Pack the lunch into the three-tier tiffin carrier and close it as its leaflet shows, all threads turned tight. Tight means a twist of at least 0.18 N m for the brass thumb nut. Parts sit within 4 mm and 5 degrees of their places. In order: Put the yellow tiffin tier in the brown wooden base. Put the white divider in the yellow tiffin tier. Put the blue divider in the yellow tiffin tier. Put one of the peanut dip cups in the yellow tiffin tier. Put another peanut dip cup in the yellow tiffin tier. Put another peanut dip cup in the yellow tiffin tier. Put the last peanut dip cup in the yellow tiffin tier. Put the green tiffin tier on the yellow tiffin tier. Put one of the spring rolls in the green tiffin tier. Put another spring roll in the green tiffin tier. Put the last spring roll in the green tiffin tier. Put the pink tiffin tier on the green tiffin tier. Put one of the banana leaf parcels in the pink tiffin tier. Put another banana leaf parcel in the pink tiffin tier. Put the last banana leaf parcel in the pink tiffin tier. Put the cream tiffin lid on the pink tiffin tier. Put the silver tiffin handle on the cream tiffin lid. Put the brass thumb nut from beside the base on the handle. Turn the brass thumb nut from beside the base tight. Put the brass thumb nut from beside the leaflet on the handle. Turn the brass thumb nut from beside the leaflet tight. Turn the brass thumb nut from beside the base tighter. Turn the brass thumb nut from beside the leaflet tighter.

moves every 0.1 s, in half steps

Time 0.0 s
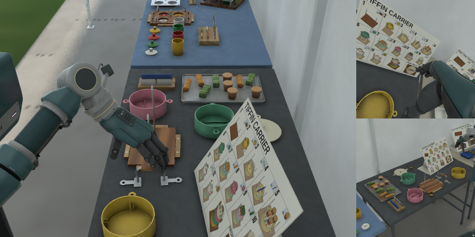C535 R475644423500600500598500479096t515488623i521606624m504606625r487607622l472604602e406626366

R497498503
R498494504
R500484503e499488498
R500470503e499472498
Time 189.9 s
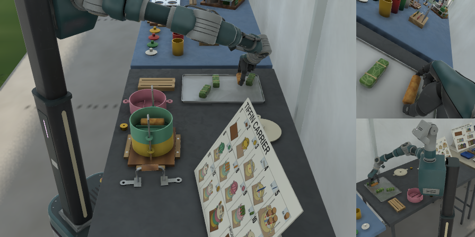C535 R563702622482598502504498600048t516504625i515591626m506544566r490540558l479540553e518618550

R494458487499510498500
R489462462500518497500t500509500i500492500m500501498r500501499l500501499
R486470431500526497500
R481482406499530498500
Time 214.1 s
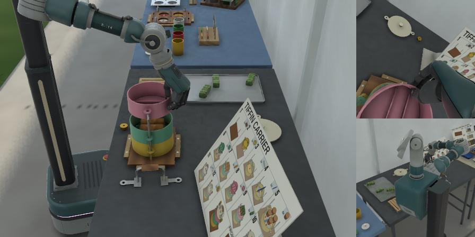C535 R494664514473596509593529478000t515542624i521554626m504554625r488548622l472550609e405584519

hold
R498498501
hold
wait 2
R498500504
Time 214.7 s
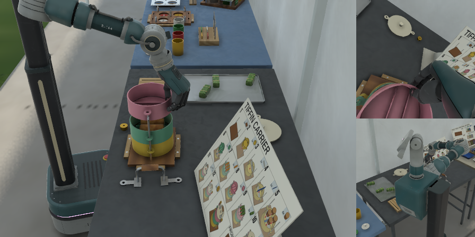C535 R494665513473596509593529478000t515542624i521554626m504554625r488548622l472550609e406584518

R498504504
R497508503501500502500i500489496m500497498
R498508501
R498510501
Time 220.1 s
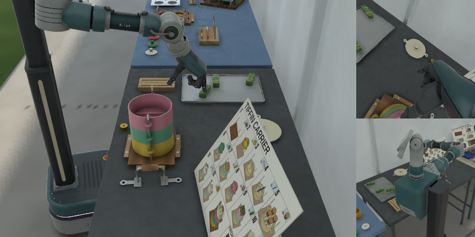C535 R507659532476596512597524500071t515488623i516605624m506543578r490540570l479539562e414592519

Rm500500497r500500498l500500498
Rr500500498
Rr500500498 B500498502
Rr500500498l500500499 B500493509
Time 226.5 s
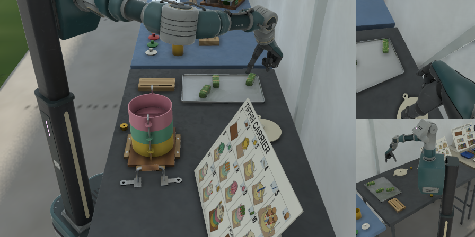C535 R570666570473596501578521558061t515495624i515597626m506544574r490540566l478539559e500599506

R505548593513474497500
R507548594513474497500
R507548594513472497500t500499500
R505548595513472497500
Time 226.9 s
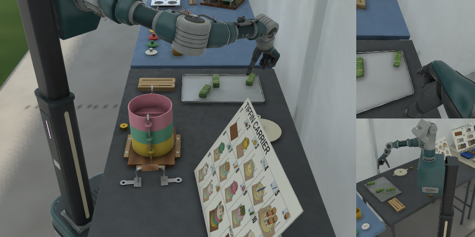C535 R572676590475597504565514575063t515493624i515600625m506543575r490540566l478540559e508612517

R507548594513472497500m500500499
R507548594513474497500
R505548593512474495500
R503546590512474495500
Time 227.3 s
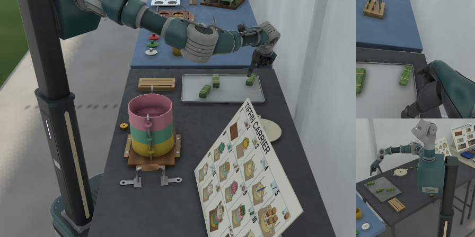C535 R574687611475597508549505587064t515493625i515600625m506543574r490540566l478540559e514625533

R503542584512476495500
R502532564507482496500
R501520541506488498500
R500506518
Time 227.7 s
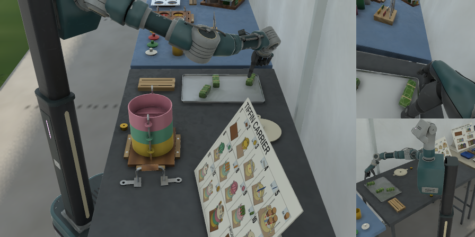C535 R576694625476597511536499593064t515493625i515600625m506543574r490540566l478540559e516632549

hold
hold
hold
hold
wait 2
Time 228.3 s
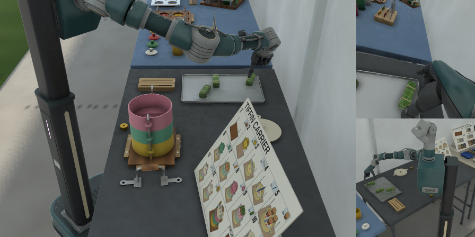C535 R576695625476597511536498593064t515493625i515600625m506543574r490540566l478540559e516633549

R494498500
hold
hold
hold
R500510497499500498500
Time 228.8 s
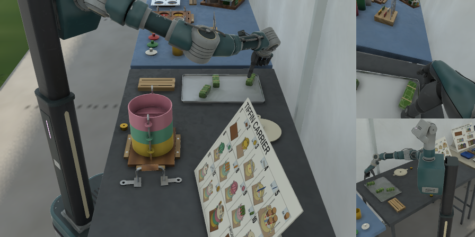C535 R576695625476597511536498593064t515493625i515600625m506543574r490540566l478540559e516633549

R502524496e501504517
R500534497
R502536499
R499536498499500498500
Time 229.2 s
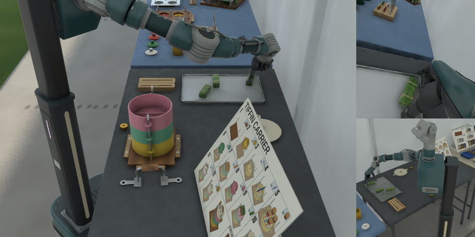C535 R577702625477597511536498593064t515493625i515600625m506543574r490540566l478540559e516635552

R496528498
R496514498
hold
hold
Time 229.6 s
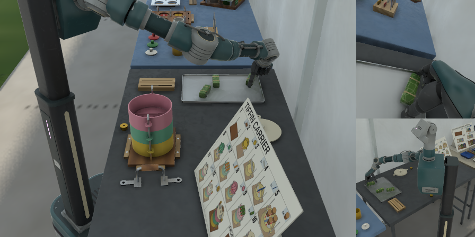C535 R577706625477597510536498593064t515493625i515600625m506543574r490540566l478540559e515637554

Rt500502500i500499500
Rt500504500i500497500
hold
Rt500504500i500500499
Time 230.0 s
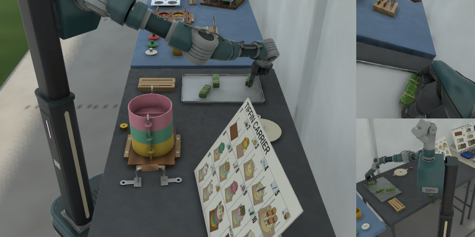C535 R577706625477597510536499593057t515497625i515594627m506543574r490540566l478540559e515637554

Rt500503500
Rt500504500
Rt500501500i500506498
Rt500505501i500502500m500500499r500500499l501500499
Rt500508501i500497500m500500497r500500497l501500497
Ri500497501
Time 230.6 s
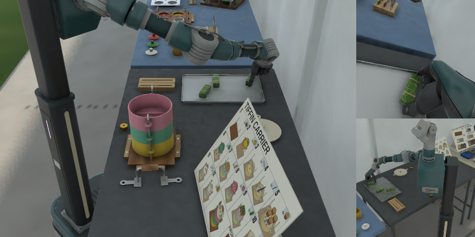C535 R577706625477597510536499593051t515503625i515593627m506544572r490540564l479540557e515637554

R496496501t500507500i500496500m500500497r500500497
R497482500t500506500i500496501m500500497r500500497l501500498
R497468500m500500497l501501498
R497460500t501505500i500494501m500500497r500500497l500500498
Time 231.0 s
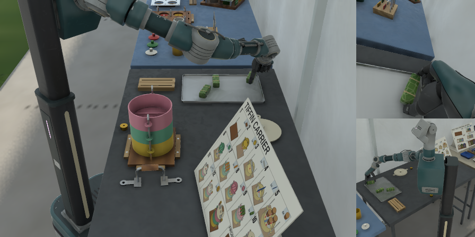C535 R577702625477597510536499593050t515504625i515594627m506544569r490540561l479540555e516635553

R496456501m500500497r500500497l500500498
R497456500i500494500m500500497l500500498
R497460500t500507500i500497500m500500497r500501498l500501498
R497476500i500497500m500500497r500501498
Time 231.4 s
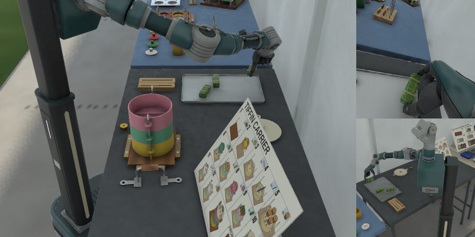C535 R577693625478597510536498593048t515505625i515592627m506544565r490540558l479540552e516632549

R496490501t500507500i500496500m500501498l500501499
hold
Ri500493500m500501499r499501499l500501499
B500501499
Rt500507500r500502499 B495503492
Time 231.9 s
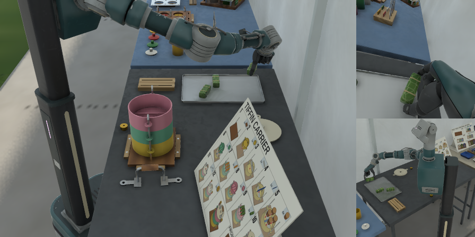C535 R577693625477597510536499593048t515505625i515592626m506545563r490541556l478542551e516632549

B488507479
B479512464
Rt500508500i501492501 B471518451
B465522440
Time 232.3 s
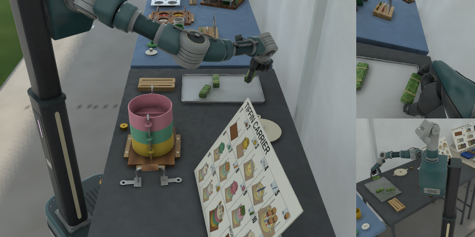C535 R571693606478597512544499590048t515506625i515592626m506545563r490542556l478542551e503631535

B461525433
B459527428
B458528427
B460527429
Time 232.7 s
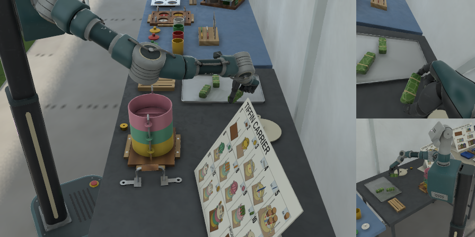C535 R550693566481597517562499578048t514506625i516592626m506545563r490542556l478542551e470631513

B463525435
B467521443
B473517454
B481512467
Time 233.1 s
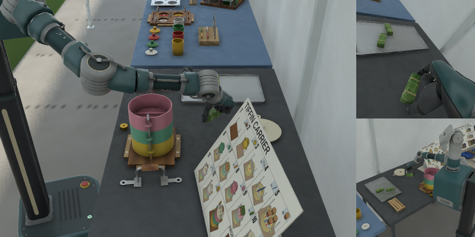C535 R527693538485597520575498566048t514506625i516592626m506545563r490542556l478542551e439632500

B490506481
hold
hold
hold
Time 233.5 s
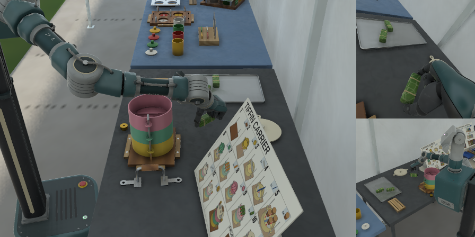C535 R524693533485597520577498564048t514506625i516592626m506545563r490542556l478542551e434632498

Rt502508500r499501500
hold
hold
hold
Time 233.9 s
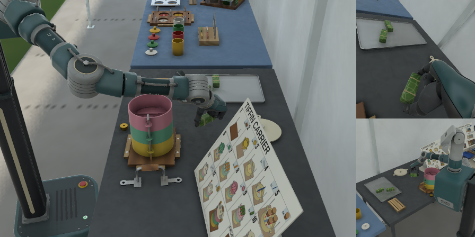C535 R523693533485597520577499564048t516506625i516592626m506545563r490543556l478542551e434632497

hold
hold
hold
R496480501500504500500
R496458501499510498500
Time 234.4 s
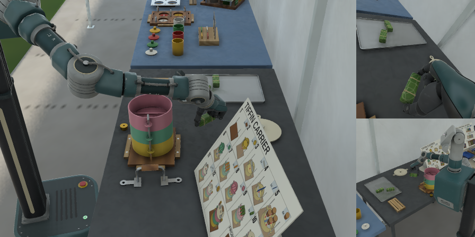C535 R523692533485597520578499563048t516506625i516592626m506545563r490543556l478542551e433631496

R494430500499516498500
R492410499499522498500
R482398497499526498500
R468398496499530498500t499508500
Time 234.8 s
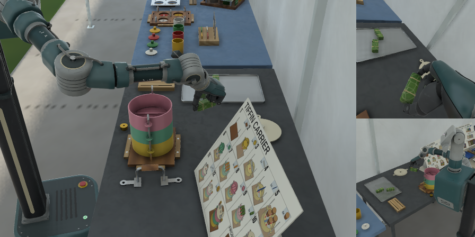C535 R521675533489597521586498551048t516506625i516592626m506545563r490543556l478542551e427623487

R449404493499532498500
R431418490500534500500
R416442487500532500500
R402464486502530499500
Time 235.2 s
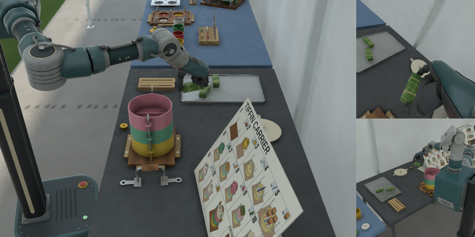C535 R508658530495597522596498529047t515506625i516592626m506545563r490543556l478542551e413611475

R395484484502528499500
R393498486501526502500
R399510486501524502500
R412518489503524500500e430446486
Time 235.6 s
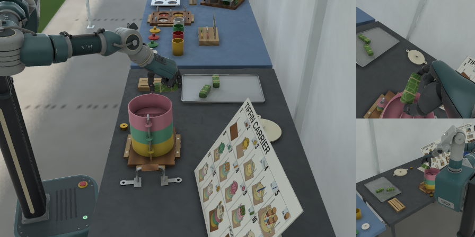C535 R486657527500597524600498509047t515506625i516592626m506545563r490543556l478542551e394595467

R438524492503520500500e456468495
R466524497503514500500
R486520502
hold
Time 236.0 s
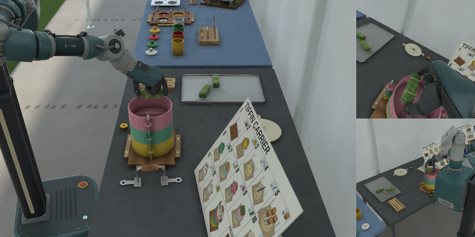C535 R477662526503597525600498498047t515506625i516592626m506545563r490543556l478542551e388591466

hold
Rt502508500i500492500
hold
hold
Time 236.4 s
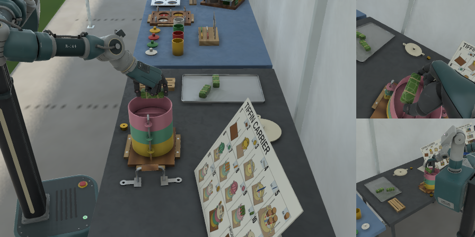C535 R477662526502597525600498499047t516506625i515591626m506545563r490543556l478542551e388591466

hold
hold
hold
R497500500
Rt499508500
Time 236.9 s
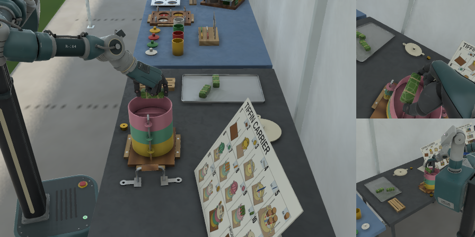C535 R477662525502597525600498499047t516506625i515591626m506545563r490543556l478542551e388591466

hold
hold
R494510505501496502500
R491524505501492502500
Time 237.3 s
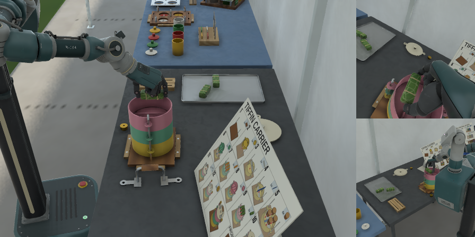C535 R477664526501597526600499501047t515506625i515592626m506545563r490543556l478542551e388591466

R491536505
R493542504500496500500
R494542502
R497536503
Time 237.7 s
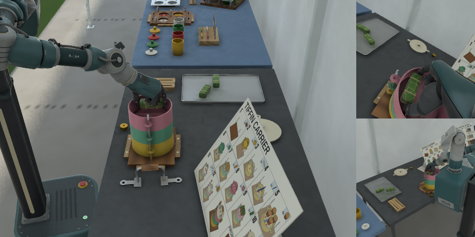C535 R476673526500597526600499503047t515506625i515592626m506545563r490543556l478542551e391593467

R497528503
R497520503
R496510501
hold
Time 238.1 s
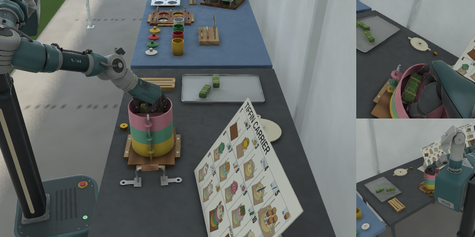C535 R476677526500597526600499503047t515506625i515592626m506545563r490543556l478542551e392595467

hold
hold
Rt500504500i500496500
Rt499500500i500499500
Rt500499500i500501500
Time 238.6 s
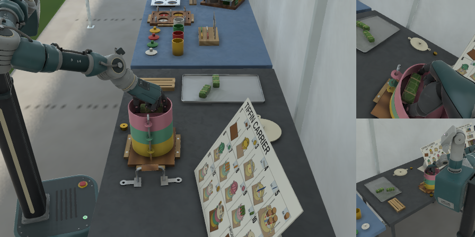C535 R476677526500597526600499503049t515505625i515592625m506545563r490543556l478542551e392595467

Rt500498500i500502500
Rt500498500i500502500
Rt500497500i500503500
Rt500497500m500500501
Rt500496500i500501500m500499505r500500503l500500503
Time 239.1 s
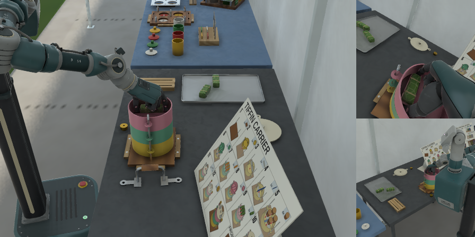C535 R476676526500597526600499503054t515502625i515596625m506545563r490543556l478542551e392595467

Rt500496500i500499500m500498507r500498506l501498505
Rm500498508r501496505l500498503
R497496500m500500506r500498505l501498505
R498490494m500501504r500501503
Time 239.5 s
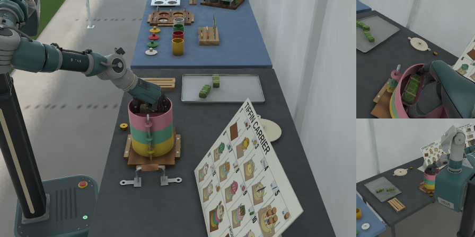C535 R476676526500597526600499503056t515498625i515595625m506543571r490540562l478540555e392595467

R498476491m500501503r500501503l501499504
R498460494r500500502l500500502
R497448500
R497440503500498500500r500499501
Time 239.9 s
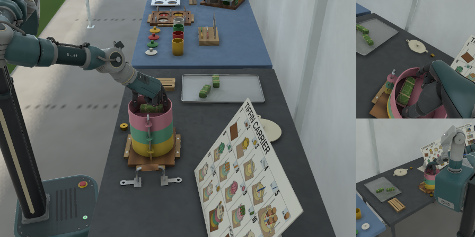C535 R476669524500597526600499503057t515498625i515595625m506544574r490541565l479539559e389591466

R501432507499494498500
R507424518496486495500
R521432540494480492500
R538454570494474492500
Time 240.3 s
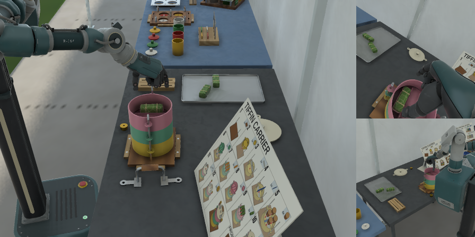C535 R478654528502597523599495512057t515498625i515595625m506544574r490540566l478539559e388590466

R551476591494474492500
R556488597494474492500
R554494598492476491500e595574535
R553496599492476491500
